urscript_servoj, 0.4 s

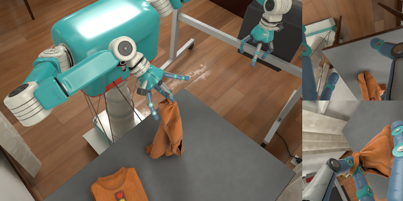R joints 111 61 -66 117 -100 75 88, 480 -98 1177, 69 28 -67, -72 13 -69, 0, tips 0 -3 123, 75 0 122, 0 4 127, -84 0 118. L joints 116 79 -105 83 -54 86 51, 493 378 1066, 1 -19 -98, 87 48 -9, 73, tips 0 43 123, 90 0 114, 0 -43 123, -90 0 114. Torso joints 383. Base. Camera 800 -471 1841, -43 39 -81, 68 74 0
servoj([1.9321, 1.0732, -1.1460, 2.0469, -1.7459, 1.3173, 1.5303]) # right
rq_move(255) # right
set_thumb([0.000, -0.003, 0.123]) # right
set_index([0.075, 0.000, 0.122]) # right
set_middle([0.000, 0.004, 0.127]) # right
set_ring([-0.084, 0.000, 0.118]) # right
servoj([2.0240, 1.3836, -1.8356, 1.4561, -0.9401, 1.4937, 0.8941]) # left
rq_move(108) # left
set_thumb([0.000, 0.043, 0.123]) # left
set_index([0.090, 0.000, 0.114]) # left
set_middle([0.000, -0.043, 0.123]) # left
set_ring([-0.090, 0.000, 0.114]) # left
set_torso([0.383])
set_base([0.000, 0.000, 0.0000])

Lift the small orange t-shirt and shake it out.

servoj([1.9016, 0.9672, -1.1997, 2.0299, -1.8113, 1.2561, 1.6208]) # right
set_thumb([0.000, 0.028, 0.094]) # right
set_index([0.076, 0.000, 0.122]) # right
set_middle([0.000, -0.047, 0.073]) # right
set_ring([-0.085, 0.000, 0.118]) # right
servoj([2.0260, 1.4009, -1.9044, 1.4391, -0.9718, 1.4780, 0.8310]) # left
set_index([0.094, 0.000, 0.110]) # left
set_middle([0.000, -0.043, 0.124]) # left
set_ring([-0.094, 0.000, 0.110]) # left
set_torso([0.382])
set_base([0.000, 0.000, 0.0003])
